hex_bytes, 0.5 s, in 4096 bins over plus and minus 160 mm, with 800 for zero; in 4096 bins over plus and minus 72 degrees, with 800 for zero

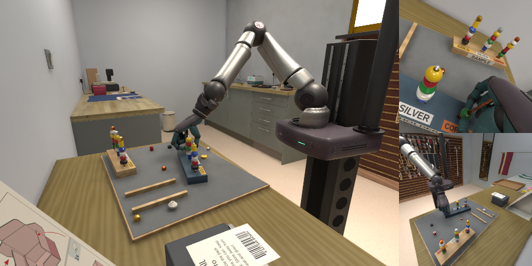R -55 292 725, 2 99 -10, -99 0 -12, 6, tips 18 31 106, 19 60 108, 7 44 65, -10 42 57, -22 41 52. Base. Camera 334, -1 30 96, 100 2 0

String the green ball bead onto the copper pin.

8338055C4800800800DD18077A48117F2886816800800800800800800800800800800800800
